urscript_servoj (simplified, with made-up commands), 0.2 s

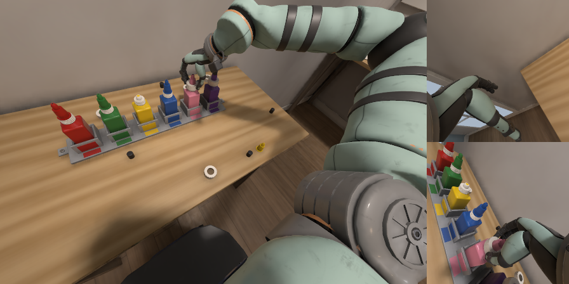R joints 127 91 -106 115 -103 52 -166, 559 -249 120, 0 0 -100, 90 43 0, 29, tips 13 20 104, 18 61 105, 3 62 105. L joints 117 115 -61 120 131 -112 87, 441 388 285, 0 1 -100, -95 -30 0, 81, tips 13 10 103, 18 -89 104, 3 -90 105. Torso joints 120. Base. Camera 215 -46 408, 38 -41 -83, -53 -83 17
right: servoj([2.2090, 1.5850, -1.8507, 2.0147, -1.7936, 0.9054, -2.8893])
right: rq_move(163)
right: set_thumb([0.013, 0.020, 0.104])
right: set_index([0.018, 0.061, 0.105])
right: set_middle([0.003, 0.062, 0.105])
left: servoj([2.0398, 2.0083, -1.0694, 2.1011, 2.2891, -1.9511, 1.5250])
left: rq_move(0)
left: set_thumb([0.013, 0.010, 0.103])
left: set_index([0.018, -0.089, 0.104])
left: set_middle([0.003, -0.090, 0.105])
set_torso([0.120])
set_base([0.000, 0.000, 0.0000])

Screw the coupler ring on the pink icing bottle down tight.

right: servoj([2.2585, 1.5461, -1.8845, 2.0776, -2.0666, 1.0560, -2.4615])
right: rq_move(211)
right: set_thumb([0.014, 0.037, 0.100])
right: set_index([0.017, 0.048, 0.103])
right: set_middle([0.003, 0.055, 0.104])
left: servoj([2.0394, 2.0085, -1.0703, 2.1007, 2.2881, -1.9495, 1.5236])
set_base([0.000, 0.000, -0.0002])
